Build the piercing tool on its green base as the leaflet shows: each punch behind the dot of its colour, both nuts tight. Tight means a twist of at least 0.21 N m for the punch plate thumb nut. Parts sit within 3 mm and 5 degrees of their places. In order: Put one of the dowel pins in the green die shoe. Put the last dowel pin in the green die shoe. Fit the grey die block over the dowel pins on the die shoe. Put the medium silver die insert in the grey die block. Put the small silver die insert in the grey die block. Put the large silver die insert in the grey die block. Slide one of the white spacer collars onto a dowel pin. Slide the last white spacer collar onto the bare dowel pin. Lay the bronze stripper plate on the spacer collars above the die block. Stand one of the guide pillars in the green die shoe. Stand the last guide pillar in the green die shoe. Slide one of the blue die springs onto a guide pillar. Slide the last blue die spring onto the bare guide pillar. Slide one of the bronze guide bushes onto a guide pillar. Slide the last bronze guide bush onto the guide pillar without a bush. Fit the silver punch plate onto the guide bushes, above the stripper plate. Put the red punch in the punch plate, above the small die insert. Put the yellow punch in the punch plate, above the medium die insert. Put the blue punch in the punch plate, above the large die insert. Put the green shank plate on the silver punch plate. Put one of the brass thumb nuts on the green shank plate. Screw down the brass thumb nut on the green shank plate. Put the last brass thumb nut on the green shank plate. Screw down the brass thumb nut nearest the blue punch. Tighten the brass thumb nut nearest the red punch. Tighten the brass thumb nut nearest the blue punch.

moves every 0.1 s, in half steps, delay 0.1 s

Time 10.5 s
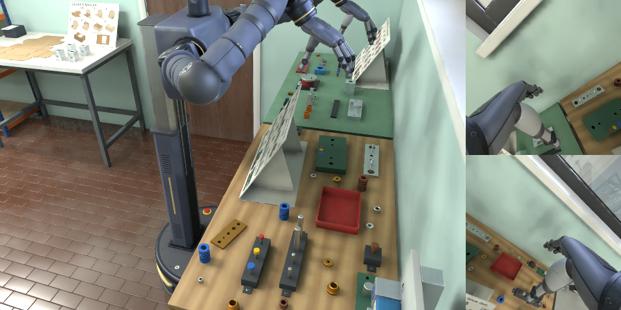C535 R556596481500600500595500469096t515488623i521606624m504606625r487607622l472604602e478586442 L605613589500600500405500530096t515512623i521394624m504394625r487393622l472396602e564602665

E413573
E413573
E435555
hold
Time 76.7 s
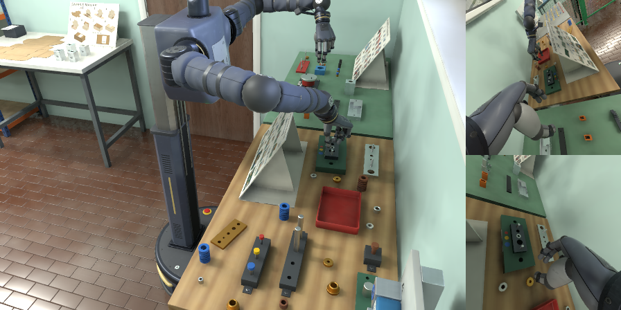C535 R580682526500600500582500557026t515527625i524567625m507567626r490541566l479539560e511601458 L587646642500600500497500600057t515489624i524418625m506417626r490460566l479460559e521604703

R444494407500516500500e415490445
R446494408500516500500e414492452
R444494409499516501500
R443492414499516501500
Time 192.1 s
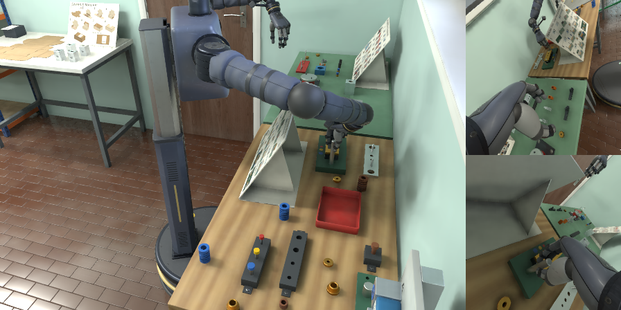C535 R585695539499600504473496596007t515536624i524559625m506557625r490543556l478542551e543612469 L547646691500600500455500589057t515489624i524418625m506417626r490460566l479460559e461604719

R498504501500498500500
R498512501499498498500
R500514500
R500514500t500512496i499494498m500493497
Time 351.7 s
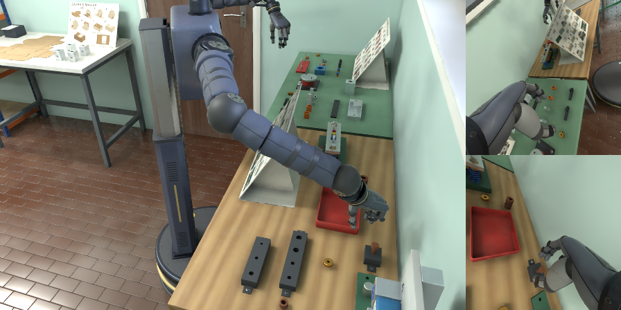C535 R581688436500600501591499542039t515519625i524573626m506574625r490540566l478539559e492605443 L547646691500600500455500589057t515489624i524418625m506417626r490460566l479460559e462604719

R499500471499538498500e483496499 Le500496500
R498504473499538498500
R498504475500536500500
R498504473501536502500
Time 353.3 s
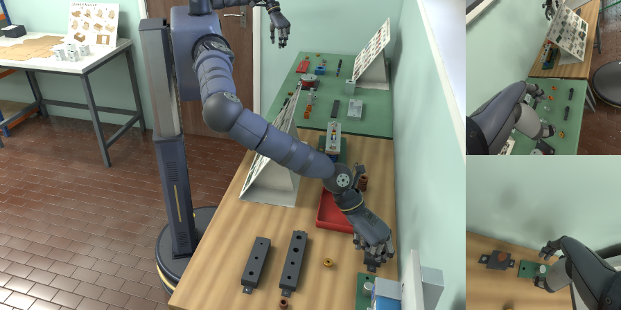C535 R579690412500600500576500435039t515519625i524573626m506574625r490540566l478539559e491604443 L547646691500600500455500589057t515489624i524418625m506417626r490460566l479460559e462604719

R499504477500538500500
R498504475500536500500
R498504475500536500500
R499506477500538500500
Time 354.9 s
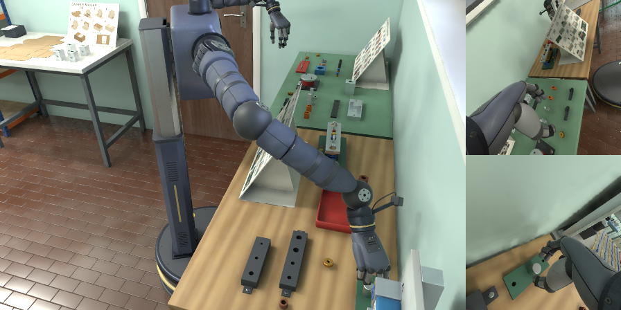C535 R579702400500600500521500402039t515519625i524573626m506574625r490540566l478539559e508612447 L547646691500600500455500589057t515489624i524418625m506417626r490460566l479460559e461604719

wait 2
R497516499
R496532499
R498536501
R500528500
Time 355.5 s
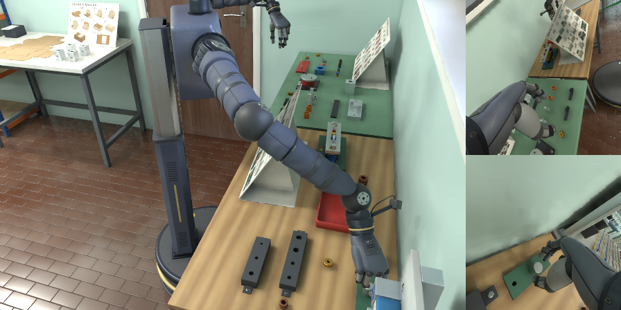C535 R578705400500600500521500402039t515519625i524573626m506574625r490540566l478539559e509614447 L547646691500600500455500589057t515489624i524418625m506417626r490460566l479460559e462604719

R500514500
hold
hold
Rt500506500i499494500m500496500
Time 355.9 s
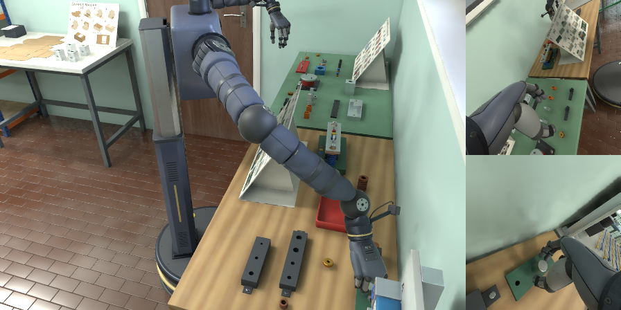C535 R578710400500600500521500402039t515519625i524573626m506574625r490540566l478539559e510616448 L547646691500600500455500589057t515489624i524418625m506417626r490460566l479460559e462604719

Rt500507500i499493500m500495500
Ri500493499m500495500
R500500500t500506499i500493499m500495500
Rt500505500i500494500m500495500
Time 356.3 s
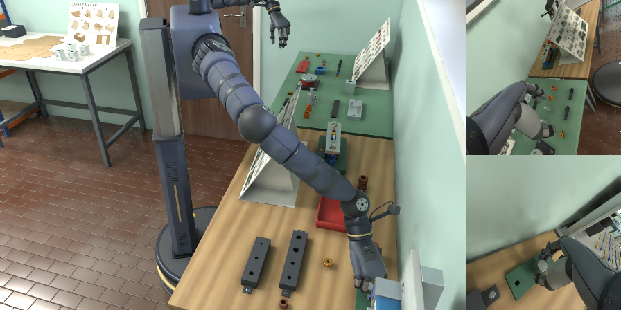C535 R578710400500600500521500402029t515525625i523568626m506570625r490540566l478539559e510616448 L547646691500600500455500589057t515489624i524418625m506417626r490460566l479460559e462604719

Rm500495500
Rt500499500i500501500m500495500
Rm500495500
Rm500498500
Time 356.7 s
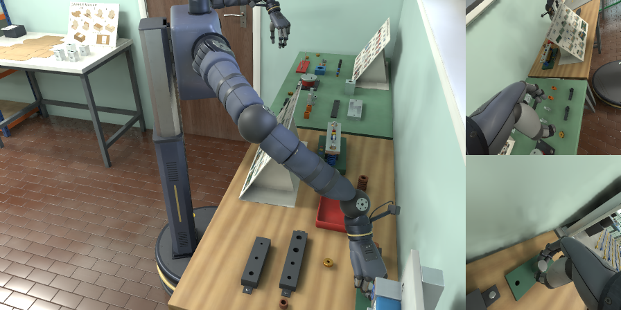C535 R578710400500600500521500402021t515528625i524563626m506564625r490540566l478539559e510616448 L547646691500600500455500589057t515489624i524418625m506417626r490460566l479460559e462604719

Rt500511497i499493498m500497498r500500499
Rt501518496i499490498m499494497r500500497l501500497
Rt501514497i499492499m499496498
Rt501515496i499492498m500494498r500500497
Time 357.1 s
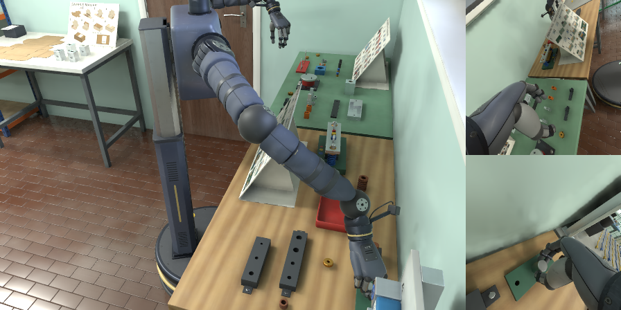C535 R578710400500600500521500402018t515529624i524562625m506562625r490540565l479539559e510616448 L547646691500600500455500589057t515489624i524418625m506417626r490460566l479460559e462604719

Rt502517495i498490497m500493497r500500497l501501497
Rt502518494i498489496r500500497
Rt502519494r500500497
Rm500493497r500500497l500500498
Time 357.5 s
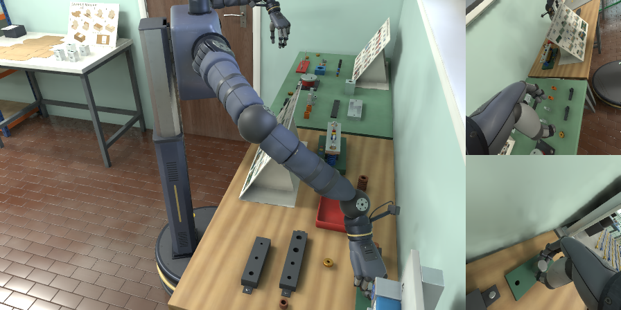C535 R578710400500600500521500402017t515530624i524562626m506561625r490540560l479540554e510616448 L547646691500600500455500589057t515489624i524418625m506417626r490460566l479460559e462604719

R500498500t502520493i498489496l500500498
R500482500t502521493r500501497
R500466500i498488496m500492497l500501499
R499458498t502523492i498486495m500491496l500501499
R498456501t503525491i498485495m499490496r499501499
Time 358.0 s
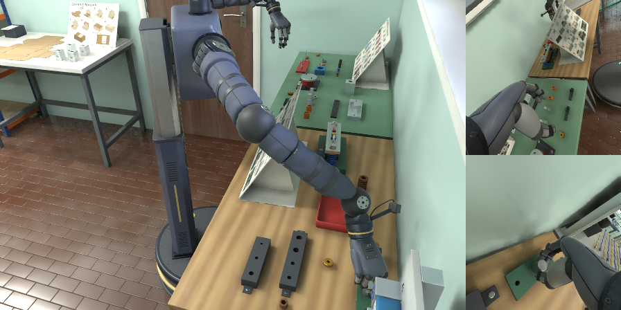C535 R578707400500600500521500402017t515530624i524562626m506562625r491541557l479540552e509614447 L548646690500600500455500589057t515489624i524418625m506417626r490460566l479460559e462604719

R499468503m499490495l500501499
Rr499501499
Rr500502499
hold
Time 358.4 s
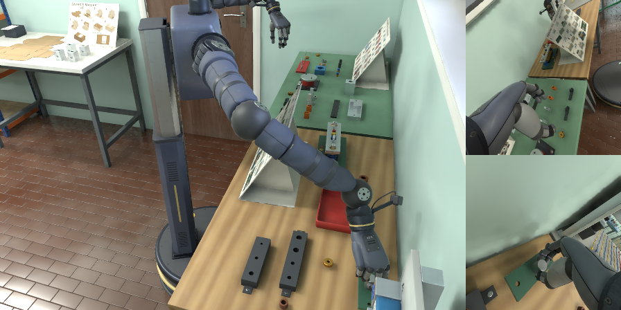C535 R578702400500600500521500402016t515531624i525562626m506561624r490542556l478541551e506612446 L547646691500600500455500589057t515489624i524418625m506417626r490460566l479460559e462604719

R499492503
R498472507500496500500
R501452515500492500500
R501448535500482500500
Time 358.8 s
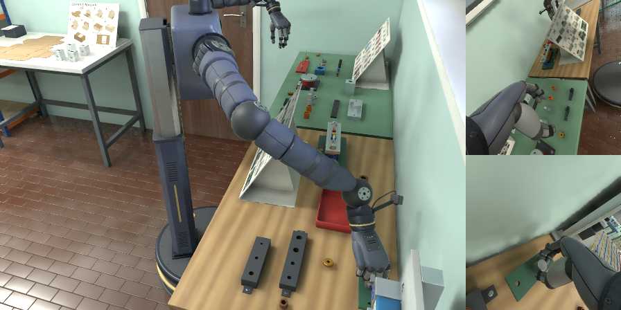C535 R578700400500600500522500402016t515531624i525562626m506561624r490543556l478542551e505611446 L548646690500600500455500589057t515489624i524418625m506417626r490460566l479460559e462604719

R504456556499470498500
R503468566500464500500
R503476566500462500500i496484494m500491497
R505480566502462499500
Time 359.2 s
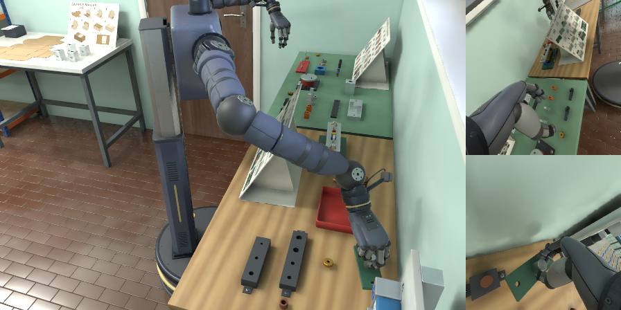C535 R579692409500600500537500407016t515531624i525562626m506561624r490543556l478542551e497606444 L548646691500600500455500589057t515489624i524418625m506417626r490460566l479460559e462604719

R505484566502462499500
R505484568502462499500e478496497
R503484568500464500500e480498496
R504482568499464498500e482496497
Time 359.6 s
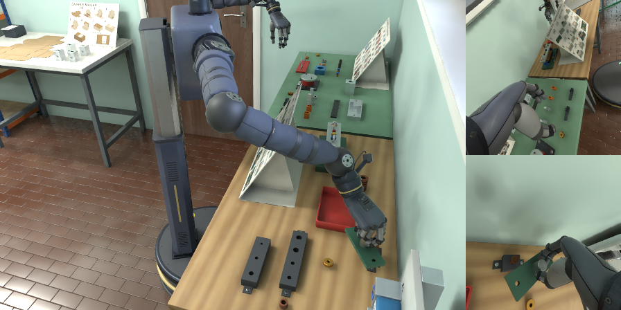C535 R580689425500600500565500424016t515531624i524562626m506561625r490543556l478542551e491604443 L548646691500600500455500589057t515489624i524418625m506417626r490460566l479460559e462604719

R505482566502462499500e485494499
R503484566502462499500e489498497
R503484566502464499500
R505484566502462499500
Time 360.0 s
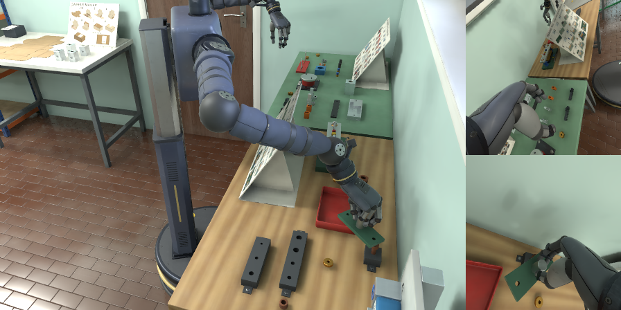C535 R581686440500600500584500446016t515531624i524562626m505561625r490543556l478542551e488603442 L548646691500600500455500589057t515489624i524418625m506417626r490460566l479460559e462604719

R505484568500462500500
R504484568500464500500
R503484566502464499500
R505482566502462499500
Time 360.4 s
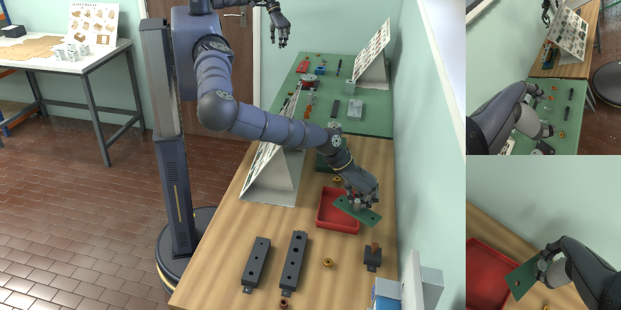C535 R582684454500600500596500471016t515531624i524562626m505561625r490543556l478542551e487603442 L548646691500600500455500589057t515489624i524418625m506417626r490460566l479460559e462604719

R505484566502462499500
R505484568502462499500
R504484568500464500500
R503484566500464500500
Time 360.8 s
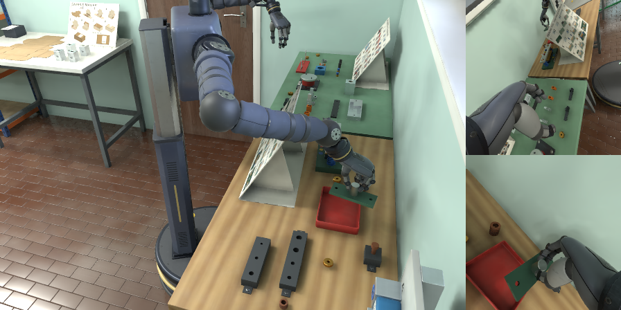C535 R584681469500600501600500500016t515531624i524562626m505561625r490543556l478542551e489603442 L548646691500600500455500589057t515489624i524418625m506417626r490460566l479460559e462604719

R503484566502462499500
R505484566502462499500
R505482566500464500500
R503484566500464500500
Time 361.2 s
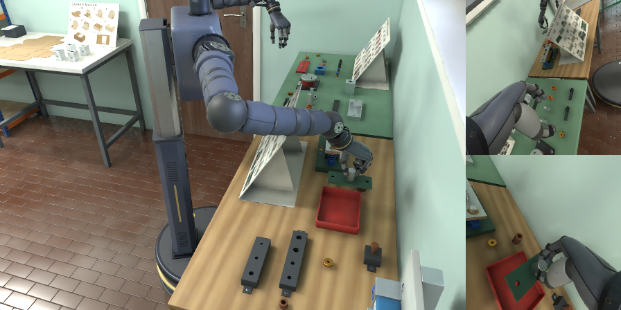C535 R585679483500600501596500528016t515531624i524562626m505561625r490543556l478542551e493605443 L548646691500600500455500589057t515489624i524418625m506417626r490460566l479460559e462604719

R503484566502462499500
R505482568502462499500m500492497
R505484566500462500500
R505484566500464500500e543506509
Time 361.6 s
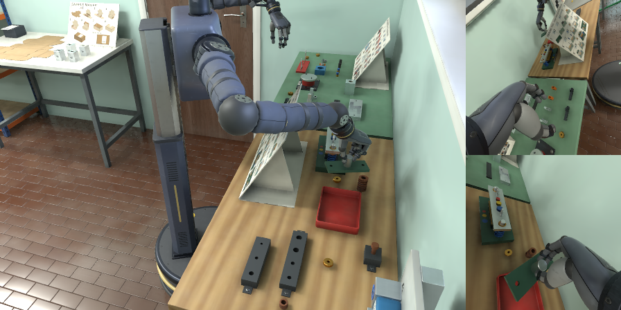C535 R586676498499600502584500554016t515531624i524562626m505561625r490543556l478542551e500607444 L548646691500600500455500589057t515489624i524418625m506417626r490460566l479460559e462604719

R505484566502464499500e547504514
R505482566502462499500e547506516
R503484566501462502500
R503484566500464500500
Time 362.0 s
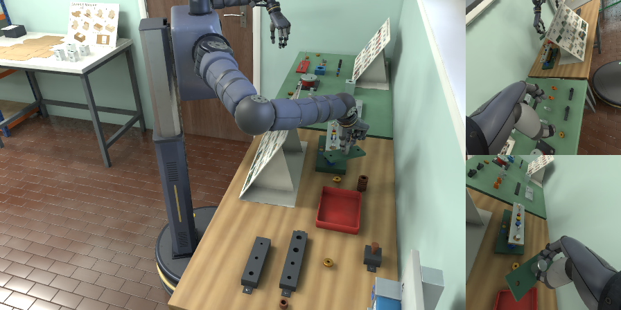C535 R587674512499600502565499576016t515531624i524562626m505561625r490543556l478542551e510609447 L548646691500600500455500589057t515489624i524418625m506417626r490460566l479460559e462604719

R505484566500464500500
R505484566502464499500
R503484566502464499500
R503484566501462502500i497483493
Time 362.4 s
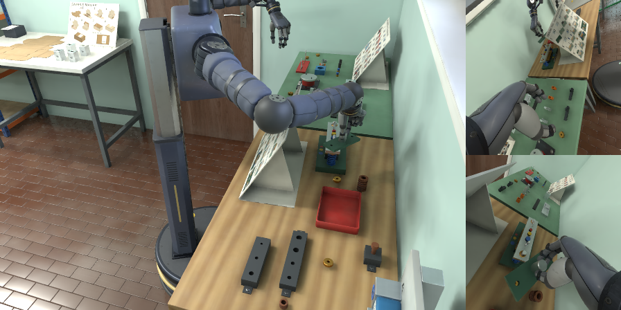C535 R588671527499600502541499591016t515531624i524562626m505561625r490543556l478542551e521612453 L548646691500600500455500589057t515489624i524418625m506417626r490460566l479460559e462604719

R505484566500462500500
R505484566500464500500e556502543
R503484566500464500500e558498548
R503482566500464500500
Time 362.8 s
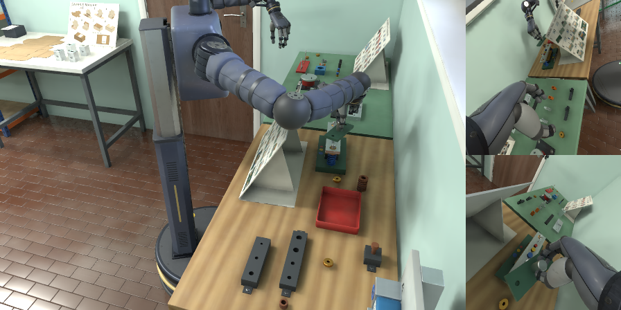C535 R589669540498600501517499599016t515530624i523562626m505561625r490543556l478542551e534614461 L548646691500600500455500589057t515489624i524418625m506417626r490460566l479460559e462604719

R503488566500464500500
R504504562502464499500
R503524554500468500500
R502534533500482500500
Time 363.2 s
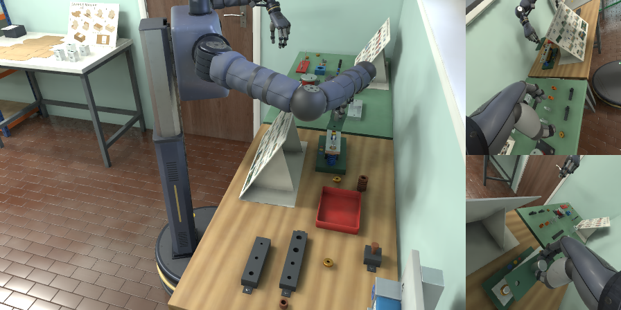C535 R590667554497600501489499599016t515530624i523562626m505561625r490543556l478542551e546616473 L548646691500600500455500589057t515489624i524418625m506417626r490460566l479460559e462604719

R500532513500494500500
R498520501
hold
hold
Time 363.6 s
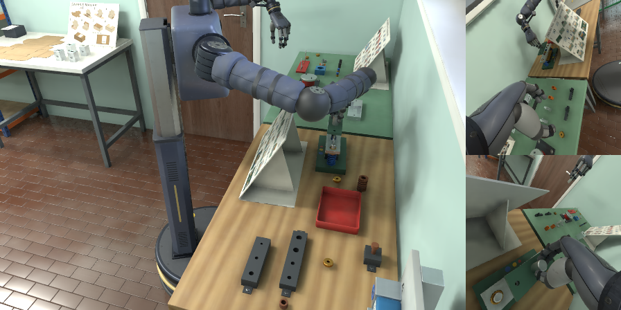C535 R591676560497600500477499597016t515530624i523562626m505561625r490543556l478542551e549620479 L548646691500600500455500589057t515489624i524418625m506417626r490460566l479460559e462604719

hold
hold
hold
hold
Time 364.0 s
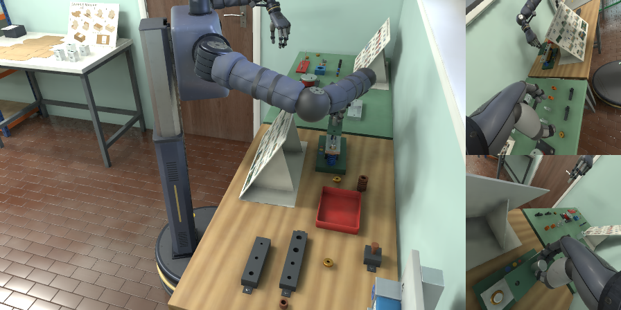C535 R591676560497600500477499597016t515530624i523562626m505561625r490543556l478542551e549620479 L548646691500600500455500589057t515489624i524418625m506417626r490460566l479460559e462604719

hold
hold
R498494501
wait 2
R497498499502496499500
R496500499503494501500
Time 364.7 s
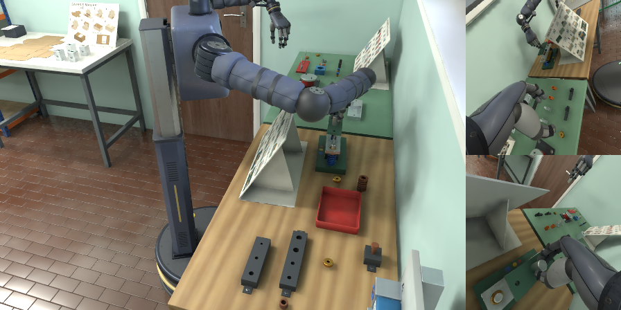C535 R590676560497600500478499597016t515530624i523562626m505561625r490543556l478542551e549620479 L548646691500600500455500589057t515489624i524418625m506417626r490460566l479460559e462604719

R498500501
R501500502500498500500
R498502501
R497504499
